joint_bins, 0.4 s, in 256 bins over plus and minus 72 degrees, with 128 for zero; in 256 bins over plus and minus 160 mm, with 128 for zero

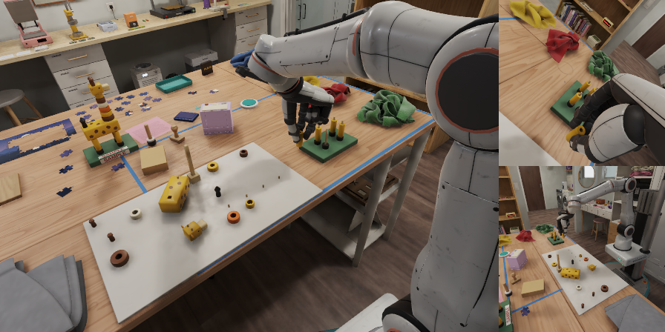R joints 5 4 105 -61 73 66, 584 -165 132, 1 -1 -100, 27 -96 2, 8, tips 21 51 177, 35 80 179, 8 80 178, -15 60 80, -31 59 72. Torso joints 286. Base. Camera 36 286 586, 69 -36 -63, -50 -86 -7

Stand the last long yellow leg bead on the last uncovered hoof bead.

146 134 116 135 120 111 0 128 128 128 128 128 128 128 128 128 128 128 128 128 128 128 128 128 128 128
